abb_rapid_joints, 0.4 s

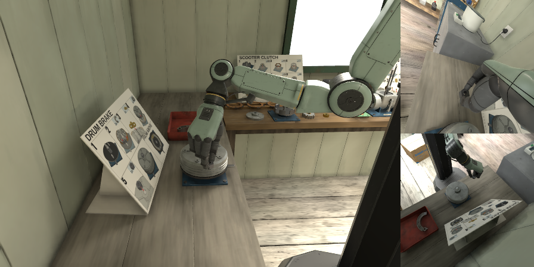R joints 37 11 89 37 -94 -77, 519 -179 151, 0 0 -100, 71 70 0, 9, tips 19 37 148, 21 77 150, 8 54 76, -13 52 68. Torso joints 811. Camera 729 441 575, -25 -85 -45, -96 29 0
MoveAbsJ [37.5,11.4,89.3,36.8,-93.9,-77.4], vmax, fine, tool0;
g_MoveTo 9.4;
Set_thumb [19.4,36.8,147.9];
Set_index [21.3,76.5,149.6];
Set_middle [8.3,54.0,75.9];
Set_ring [-13.4,51.6,67.7];
Set_torso [811.1];

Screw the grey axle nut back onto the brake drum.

MoveAbsJ [38.8,14.3,85.9,37.5,-98.0,-83.5], vmax, fine, tool0;
g_MoveTo 0.0;
Set_thumb [21.8,59.4,140.7];
Set_index [24.5,54.4,142.2];
Set_middle [8.2,54.0,75.9];
Set_ring [-13.4,50.7,68.2];
